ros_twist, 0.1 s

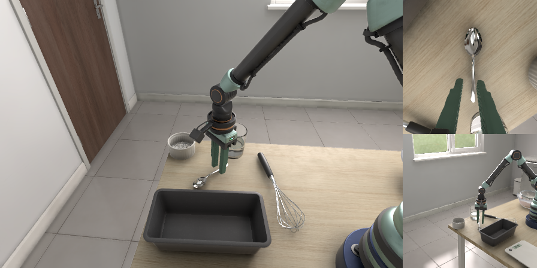R 415 55 31, 2 0 -100, 100 -4 2, 23. Camera 84 379 489, 63 -50 -60, -63 -78 -1

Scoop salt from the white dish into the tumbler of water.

twist: {linear: {x: 0.008, y: 0.001, z: -0.051}, angular: {x: -0.02, y: 0.03, z: 0.22}}
gripper: {position: 0.023}
